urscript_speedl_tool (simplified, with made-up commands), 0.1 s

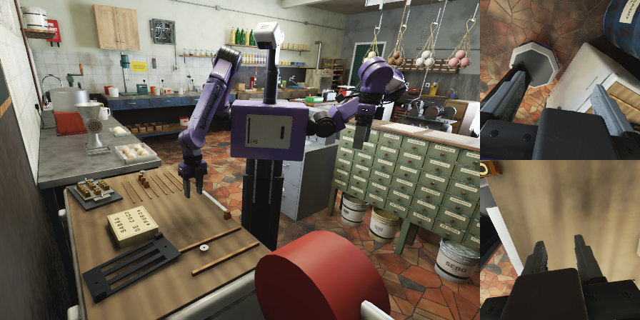R -162 462 855, -1 100 1, -79 -1 -61, 40. L 401 224 791, 0 100 0, -57 -1 -82, 94. Base. Camera 562, 1 36 93, 100 -3 0

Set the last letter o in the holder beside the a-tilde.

right: speedl(in_tool([0.198, -0.158, 0.016, 0.03, 0.02, 0.03]), a=5)
right: rq_move(146)
left: speedl(in_tool([0.000, 0.000, 0.000, 0.00, 0.00, 0.00]), a=5)
left: rq_move(0)
set_base([0.000, 0.000, 0.00])
